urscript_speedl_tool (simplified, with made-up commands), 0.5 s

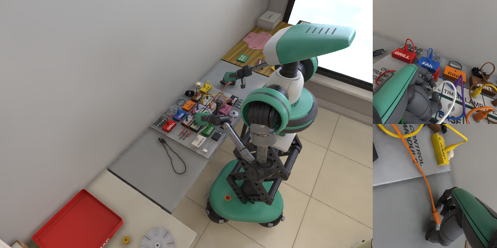R 307 1123 1393, 5 90 44, -99 0 11, 17, tips 17 24 106, 17 69 108, 6 43 74, -10 41 66, -21 39 60. L 90 1068 1034, -1 65 76, 100 0 1, 1, tips 17 -35 106, 19 -57 108, 7 -45 62, -10 -43 56, -22 -42 50. Base. Camera 1942, 0 75 67, 100 0 0

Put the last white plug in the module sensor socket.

right: speedl(in_tool([0.000, 0.000, 0.000, 0.00, 0.00, 0.00]), a=5)
right: rq_move(209)
right: set_thumb([0.000, 0.000, 0.000])
right: set_index([0.000, 0.000, 0.000])
right: set_middle([0.000, 0.000, 0.000])
right: set_ring([0.000, 0.000, 0.000])
right: set_little([0.000, 0.000, 0.000])
left: speedl(in_tool([-0.012, 0.000, -0.013, 0.00, 0.00, 0.00]), a=5)
left: rq_move(254)
left: set_thumb([0.000, -0.003, -0.002])
left: set_index([0.000, 0.002, -0.001])
left: set_middle([0.000, 0.000, 0.000])
left: set_ring([0.000, 0.000, 0.000])
left: set_little([0.000, 0.000, 0.000])
set_base([0.000, 0.000, 0.000])
